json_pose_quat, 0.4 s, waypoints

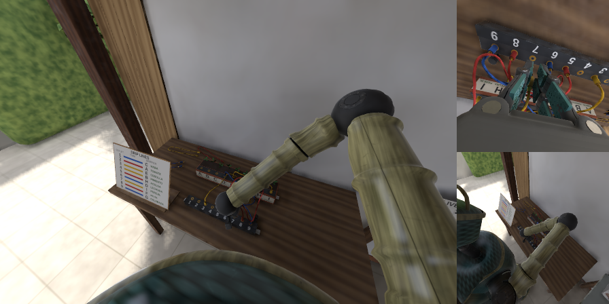R 485 157 115, 36 0 -93, 1 100 1, 12. Base. Head 23 42. Camera 128 33 859, 69 29 -67, 39 -92 0
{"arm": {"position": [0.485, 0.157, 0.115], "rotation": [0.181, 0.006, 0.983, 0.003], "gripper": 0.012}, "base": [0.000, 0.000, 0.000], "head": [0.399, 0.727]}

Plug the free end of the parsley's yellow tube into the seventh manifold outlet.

{"arm": {"position": [0.483, 0.156, 0.107], "rotation": [0.187, 0.006, 0.982, 0.001], "gripper": 0.000}}
